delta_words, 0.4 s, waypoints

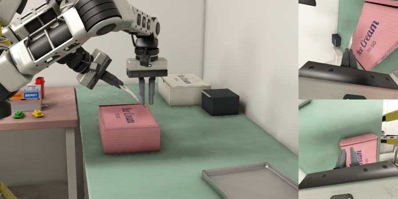R -6 358 1315, 0 100 0, -98 0 -18, 14. L -95 336 1432, 74 56 38, -57 82 -9, 0. Base. Camera 519, 0 26 97, 100 0 0

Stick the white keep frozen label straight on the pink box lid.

R away 2 L right 1 down 18 open 1 B500500500
